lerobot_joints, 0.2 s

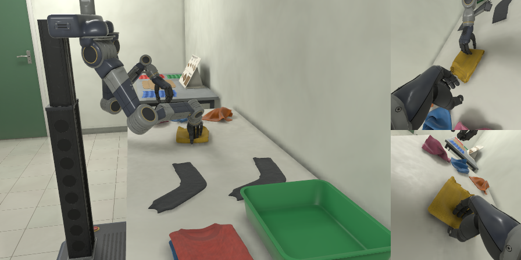R joints 33 39 -79 72 75 -53 -57, 466 5 822, 2 14 -99, 17 98 14, 35, tips 15 22 124, 21 72 125, 4 72 125, -13 72 121, -28 74 109. L joints 63 5 -31 124 39 -109 -51, 349 253 963, 0 0 -100, -79 61 0, 25, tips 15 -27 124, 21 -67 125, 4 -67 125, -12 -67 122, -27 -69 109. Torso joints 649. Base. Camera 212 -1543 1377, 16 94 -31, 98 -18 -1
{"right_j1.pos": 33.2, "right_j2.pos": 38.7, "right_j3.pos": -78.8, "right_j4.pos": 72.4, "right_j5.pos": 75.0, "right_j6.pos": -53.3, "right_j7.pos": -57.3, "right_grip.pos": 37, "right_thumb_x.pos": 15.2, "right_thumb_y.pos": 21.5, "right_thumb_z.pos": 124.4, "right_index_x.pos": 20.9, "right_index_y.pos": 71.6, "right_index_z.pos": 125.1, "right_middle_x.pos": 4.0, "right_middle_y.pos": 71.8, "right_middle_z.pos": 125.3, "right_ring_x.pos": -12.7, "right_ring_y.pos": 72.1, "right_ring_z.pos": 121.4, "right_little_x.pos": -27.9, "right_little_y.pos": 74.2, "right_little_z.pos": 109.3, "left_j1.pos": 63.4, "left_j2.pos": 4.8, "left_j3.pos": -30.8, "left_j4.pos": 124.4, "left_j5.pos": 39.4, "left_j6.pos": -108.8, "left_j7.pos": -50.6, "left_grip.pos": 26, "left_thumb_x.pos": 15.0, "left_thumb_y.pos": -26.8, "left_thumb_z.pos": 124.4, "left_index_x.pos": 20.9, "left_index_y.pos": -67.2, "left_index_z.pos": 125.3, "left_middle_x.pos": 3.8, "left_middle_y.pos": -67.2, "left_middle_z.pos": 125.3, "left_ring_x.pos": -12.4, "left_ring_y.pos": -67.5, "left_ring_z.pos": 121.8, "left_little_x.pos": -27.2, "left_little_y.pos": -69.5, "left_little_z.pos": 109.5, "t1.pos": 649.0, "forward.pos": 0.0, "left.pos": 0.0, "turn_left.pos": 0.0}

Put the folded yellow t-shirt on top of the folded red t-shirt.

{"right_j1.pos": 33.1, "right_j2.pos": 38.6, "right_j3.pos": -78.8, "right_j4.pos": 72.2, "right_j5.pos": 75.0, "right_j6.pos": -53.2, "right_j7.pos": -57.5, "right_grip.pos": 37, "right_thumb_x.pos": 15.3, "right_thumb_y.pos": 21.3, "right_thumb_z.pos": 124.4, "right_index_x.pos": 20.9, "right_index_y.pos": 71.7, "right_index_z.pos": 125.1, "right_middle_x.pos": 4.0, "right_middle_y.pos": 71.9, "right_middle_z.pos": 125.3, "right_ring_x.pos": -12.7, "right_ring_y.pos": 72.2, "right_ring_z.pos": 121.4, "right_little_x.pos": -27.9, "right_little_y.pos": 74.3, "right_little_z.pos": 109.3, "left_j1.pos": 63.4, "left_j2.pos": 4.8, "left_j3.pos": -30.8, "left_j4.pos": 124.3, "left_j5.pos": 39.4, "left_j6.pos": -108.8, "left_j7.pos": -50.6, "left_grip.pos": 26, "left_thumb_x.pos": 15.0, "left_thumb_y.pos": -26.4, "left_thumb_z.pos": 124.4, "left_index_x.pos": 21.0, "left_index_y.pos": -67.1, "left_index_z.pos": 125.3, "left_middle_x.pos": 3.7, "left_middle_y.pos": -67.1, "left_middle_z.pos": 125.4, "left_ring_x.pos": -12.4, "left_ring_y.pos": -67.7, "left_ring_z.pos": 121.8, "left_little_x.pos": -27.2, "left_little_y.pos": -69.8, "left_little_z.pos": 108.7, "t1.pos": 648.9, "forward.pos": 0.2, "left.pos": 0.0, "turn_left.pos": 0.0}
